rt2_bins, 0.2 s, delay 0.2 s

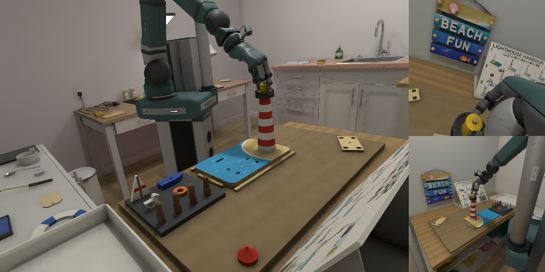R 242 476 1107, -22 24 -95, 74 67 0, 7, tips 7 32 123, 16 65 125, 7 44 65. Base. Camera 1003 602 1239, -86 -39 -34, -37 92 -12

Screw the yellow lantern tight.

0 128 127 127 145 139 112 255 130 128 128 128 128 128 128 129 128 128 128 128
